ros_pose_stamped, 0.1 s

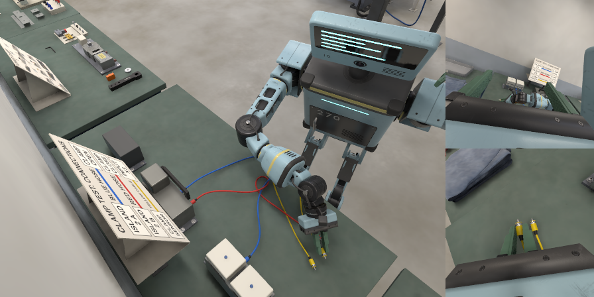R 601 123 60, 47 48 -74, 72 -69 0, 14. L 284 263 523, 92 -37 -7, -36 -92 17, 110. Base. Camera 1072 82 1025, -53 -37 -76, -53 85 -4
right_pose: {position: {x: 0.6006, y: 0.1226, z: 0.0598}, orientation: {x: -0.857, y: -0.365, z: -0.335, w: 0.140}}
right_gripper: {position: 0.0137}
left_pose: {position: {x: 0.2837, y: 0.2631, z: 0.5227}, orientation: {x: 0.727, y: -0.078, z: 0.656, w: 0.186}}
left_gripper: {position: 0.1100}
base: {forward: 0.0000, left: 0.0000, turn_left: 0.000}

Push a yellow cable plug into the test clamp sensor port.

right_pose: {position: {x: 0.5985, y: 0.0789, z: 0.0988}, orientation: {x: -0.875, y: -0.320, z: -0.341, w: 0.123}}
right_gripper: {position: 0.0004}
left_pose: {position: {x: 0.2835, y: 0.2624, z: 0.5229}, orientation: {x: 0.727, y: -0.078, z: 0.656, w: 0.186}}
